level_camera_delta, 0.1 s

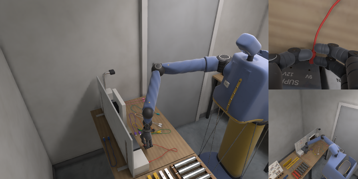R 58 1342 1117, -6 100 -3, 49 0 -87, 2, tips 0 -13 158, 15 11 159, -15 11 160. Base. Camera 1389, -2 56 83, 100 3 0

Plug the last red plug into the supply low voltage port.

R492506497499500501498t500515490i500488493m500487492 B500500500
